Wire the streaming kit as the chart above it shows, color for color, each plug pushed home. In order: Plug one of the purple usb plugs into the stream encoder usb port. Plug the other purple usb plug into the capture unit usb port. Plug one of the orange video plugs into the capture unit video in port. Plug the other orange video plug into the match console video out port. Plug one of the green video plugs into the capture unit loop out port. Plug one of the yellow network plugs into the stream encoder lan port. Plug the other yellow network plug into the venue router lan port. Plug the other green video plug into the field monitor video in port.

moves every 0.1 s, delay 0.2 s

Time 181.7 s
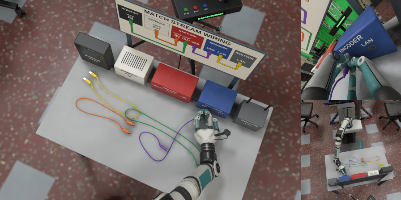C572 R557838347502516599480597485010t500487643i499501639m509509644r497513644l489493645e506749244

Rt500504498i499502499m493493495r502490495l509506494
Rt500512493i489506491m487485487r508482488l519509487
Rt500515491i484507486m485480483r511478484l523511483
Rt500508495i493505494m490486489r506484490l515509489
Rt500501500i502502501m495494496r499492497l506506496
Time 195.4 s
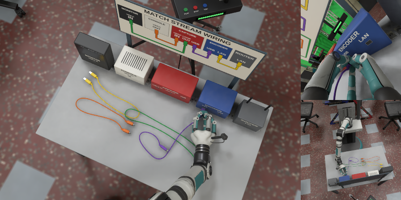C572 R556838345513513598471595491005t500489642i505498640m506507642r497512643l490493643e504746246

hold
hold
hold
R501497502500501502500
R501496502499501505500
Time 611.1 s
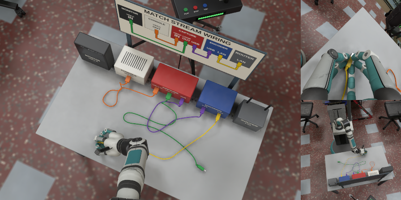C572 R442844316431568524551523583019t500482644i515495642m509513642r491517643l483492643e480718243

Ri497501499
Rr501494498
hold
hold
hold
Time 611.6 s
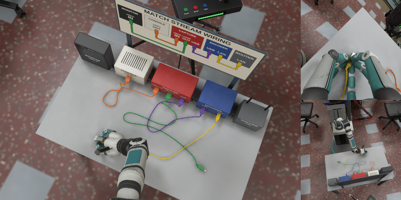C572 R442844316431568524551523583014t500485643i512496641m507510641r493515643l486491643e480718243

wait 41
R500494499
R500487499
R501478498
R501472498
R500474499
R500486499
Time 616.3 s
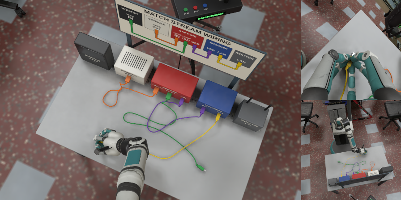C572 R442838316431568524551522583014t500485643i512496641m507510641r493515643l486491643e480713238

hold
hold
hold
hold
hold
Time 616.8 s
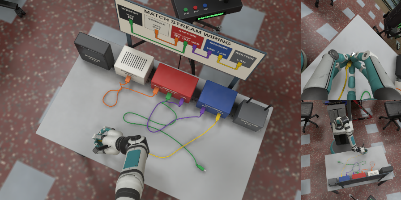C572 R442833316431568524551522583014t500485643i512496641m507510641r493515643l486491643e480712237

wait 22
R512491499498506502500t500501499i498501499m499498499r501493497l504506496
R526482499497512505500t500502499i497501498m498497498l505506496
R538474498496516507500r501492496l505506496
R544471498495519508500
R547470499494520509500
R548472499494521510500
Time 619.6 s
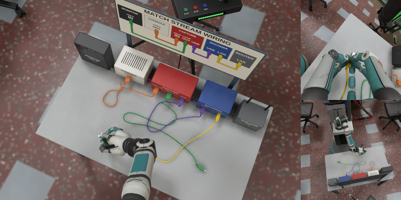C572 R454825316431564533563531572012t500486642i511496640m507509641r494515643l487492643e485706229

R550475499494521510500t500495502i506499503m504505503r496499501l497503501
R551477498494520510500t500493503i508498504m505507504r494501502l495502502
R553480497494520511500t500496502i505499503m503504503r496499501l497503501
R554483497494520512500t500503499i497501499m498497498r502493497l505505497
R555487497494519512500t500507497i492503496m495493496r505490495l510506495
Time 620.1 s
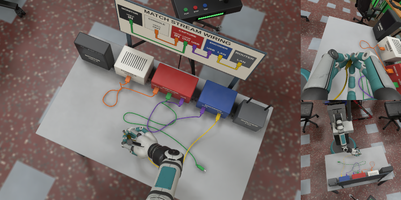C572 R481812317436557552577550540021t500481644i516495643m510514643r490517644l483492644e493702219

R555489497494518512500
R556492496494518513500i494502497m497495497
R556495496494518514500m498497498r502491496l506506496
R556498497494518515500t500496503i505499503m503504503r497498501l498504501
R556500497495518516500t500494503i508498504m504506504r495500502l496503502
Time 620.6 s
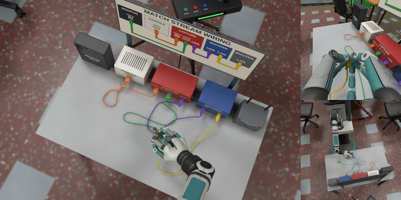C572 R510806316444550567570571507011t500486642i510496641m506509641r494515643l487492643e504703216

R555503497495517516500
R555504497495516516500t500501499i499500499m499499499r500495497l503504497
R555506498495516517500t500507497i491503495m495492495r505489494l510506494
R555509498495516518500l510506494
R554512498495516519500t500505498i493502497m496494497
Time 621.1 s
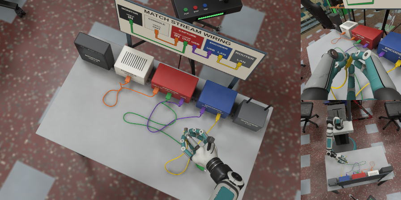C572 R543807315454541579541589478016t500484644i514496642m508511642r492516644l485492644e518711216

R554513499496516519500
R553515500496515519500m498497498
R552518501497514519500
R551521502498513519500
R549524504498511518500
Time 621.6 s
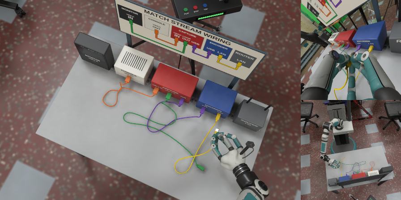C572 R570814315463534586504594465011t500487643i510496641m506509641r494515643l487491643e533726218

R544528506500509516500
R538530507501507514500
R528528508502504511500
R520524508503501508500
R512519507503500505500
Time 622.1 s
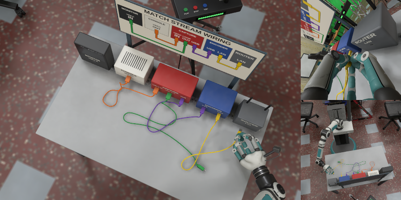C572 R594829318468524592470589466011t500487643i510496641m506509641r494515643l487492643e547751220

R508514505503501503500
R503506503
hold
R499498500500500500500
hold
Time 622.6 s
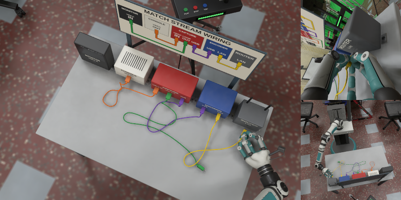C572 R599836321467518593463588470011t500487643i510496641m506509641r494515643l487492643e549764222

hold
hold
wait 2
R498498500
hold
hold
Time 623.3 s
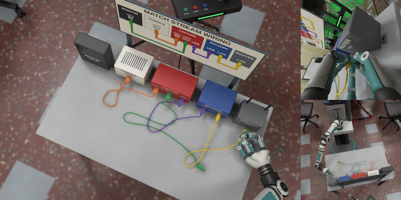C572 R599836322467518593463588470011t500487643i510496641m506509641r494515643l487492643e549764222

hold
R501500503500498498500
R503501506499496497500
R503502505
R502500503500498499500
R501499502
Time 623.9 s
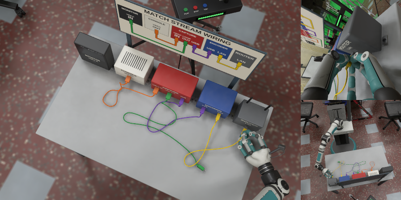C572 R600837323464520591466588467011t500487643i510496641m506509641r494515643l487491643e549768222

R500499503501500500500
R500499503
R500499503
R500499501
hold
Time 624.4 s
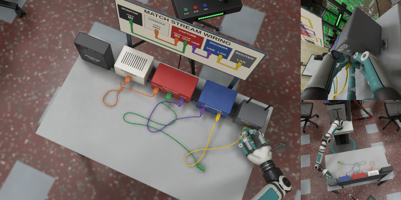C572 R601837325463519591467589468011t500487643i510496641m506509641r494515643l487492643e550772223

hold
R499499501500501500500t500504498i495502497m497495497r503489494l509507494
R499499501499502500500t500506496i492503494m494492494r506486491l512509491
R499500501498504501500t500507496i491503494l513509491
R499500501497505502500
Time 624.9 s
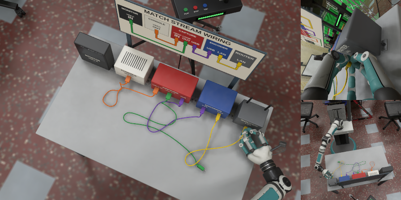C572 R601837325464519591466589468010t500487642i509496641m506509641r494515643l487492643e549771223

R499500501496505499500i492503495m494492494
R498500501496504496500
R498500501497504497500t500507497i491503495m494491494r506484491l513510492
R499501501498505500500
R499501501498505498500t500507496
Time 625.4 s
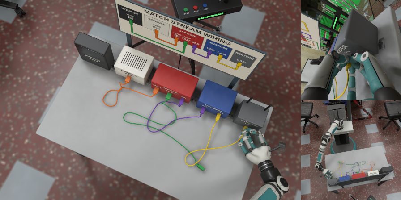C572 R601838325472525593465587466009t500488642i508497640m505508641r494515643l488491643e548763223

R499500502497503495500t500508496i490504494m494491494l514510491
R499500502498503496500r507483490l515511490
Rm494490493
Rt500508495
R499501502500501500500i490504493l515511490
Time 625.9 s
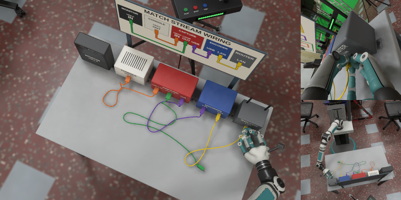C572 R601838325478528594466588466008t500489643i508497641m504508641r494515644l488491643e547758223

hold
hold
R500500501r507482489
hold
R499500501499501499500m494490493r508483490l515509490
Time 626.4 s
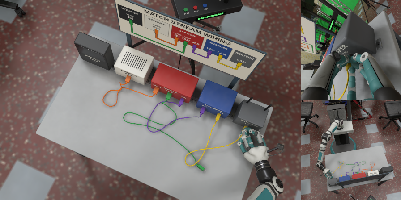C572 R601838326479527594466588467008t500489643i508497641m504508641r494515644l488491644e547758224

R500499500498506495500t500504498i495502497m497494497r505487493l510507494
R501498500497511491500t500496501i504499502m503502502r499495499l501504499
R500498499497514489500t500489503i513496505m509510505r494503502l492501502
R500498498498515490500t500492503i511497505m507508505r494502502l493501503
R500497496498514490500t500491503i511497504m507509504r492504502l491501503
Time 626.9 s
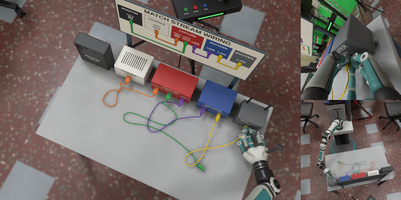C572 R602838325491531595470590468011t500487644i510496642m506509642r494516645l487490644e544749224

R500497495499512489500t500496502i505499502m503504502r494502501l493502502
R499497494499510489500t500494500i506498500m504505500r493504500l490502500
R498498493500508491500t500496500m503504500r495503500l495501500
R496498492501507492500r498502500
R493499491501506493500t500502500i499500501m499499500r503498500l502500500
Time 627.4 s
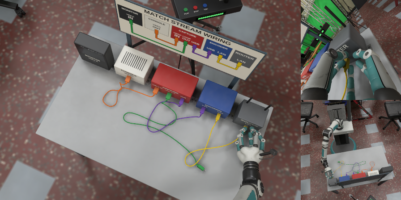C572 R603837323518532593481594472034t500475647i523493646m514519647r484521647l475492647e538739225

R489500492502507493500t500503499i497501499m497496498r504497498l504501498
R487501494504507493500t500507497i491503496m494491495r507492495l510503495
R487502497504507495500t500511495i484505492m490486492r510487492l516505492
R490502499503507496500t500514493i481506489m488484489r512484489l520506489
R493501500502504498500i486505492m491488492r509487492l515505492
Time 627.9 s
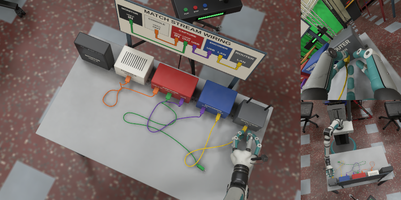C572 R599837320534524591490597478020t500481644i516495643m510513643r489515643l483494643e534737227

Rt500506497
Rt500505498i493504496m496494496r505493496l506503497
Rt500491506i511498508m507510508r493509507l488497508
Rt500491505i510498507m506508507r494508506l489497507
Rt500499501i500501501m500500501r501499501l499500502
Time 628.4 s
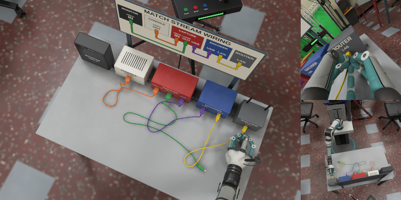C572 R597838320538522590491598480006t500487641i509496640m505507639r494509640l492497639e533737229

Rt500511495i486505492m491488492r509488492l513504493
Rt500513493i483506489m490486489r511485490l516506490
Rt500495503i508498504m505507504r495506504l493498504
Rr493509506
Rr492510506
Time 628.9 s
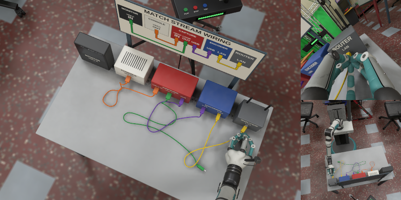C572 R597838320538522590491598480007t500487643i510496642m506508642r493509642l491497642e533737229

Rr494508504
Rr495506503
hold
Rr496505502l499500500
hold
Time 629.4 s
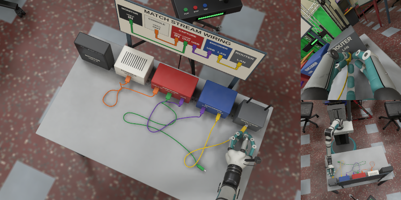C572 R597838320538522590491598480025t500480647i519494647m511516646r488518647l482494646e534737229

Rr497504502
hold
Rr497502501
Rr498501501
Rr498500501
R499498500499500498500
R498497501495500492500r498500500
R498497502492499488500r498499500
R497497503491499486500
R497497503491499485500r498499500
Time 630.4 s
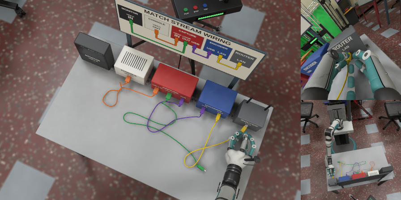C572 R597838320539523589498597476025t500480647i519494647m511516646r488518647l481494646e532736229

R497497503492498485500
R497497503492498485500
R498498502493499485500
R498498502495499487500
R498499501497499493500
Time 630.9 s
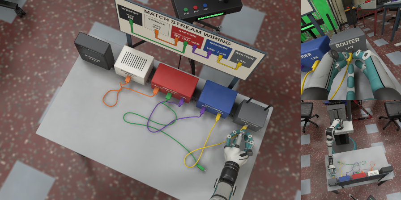C572 R595837322543526586525589461024t500480647i519494647m511516646r487516647l481494646e529734231

Rr501500500
hold
R500499499
Rr501500500
hold
R500499498
R501499498
hold
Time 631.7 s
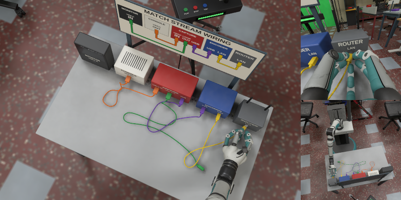C572 R595837322545525586533585458024t500480647i519494647m511516646r488517647l481494646e529734231

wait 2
R500499500
Rt500502500i498500500m499499500r501498500l501500500
R500500500t500503499i496501499m498497499r503496498l503501499
Rt500506497i492502496m496494496r505493495l508502496
hold
R501499500t500505498i493502497m496494497r504493497l508503497
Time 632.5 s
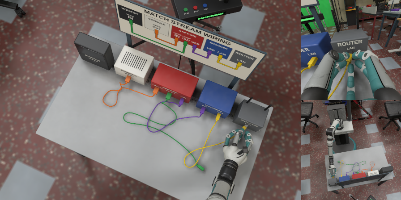C572 R596837322545525586533585458020t500482646i517495646m510514646r489515646l482494646e529734231

Rt500503499i495502498m497496498r503493497l507504497
Rt500503499i495502498m497496498r503493497l508505496
Rt500504498i495502497m496495497r504492496l509505495
Rt500504498i494502496m496494496r504491495l510506494
Rt500505498i493503496m495493496r504490495l511507494
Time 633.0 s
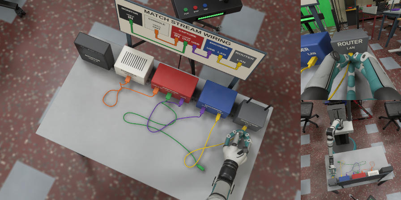C572 R596837322545525586533585458009t500488644i510497643m507509643r494512644l487493645e529734231

Rt500505497i492503495m494493495r505490494l511507493
Rt500506497i491503495m494492495r506489493l513508492
Rt500507496i490504494m493491494r506488492l514508491
hold
hold
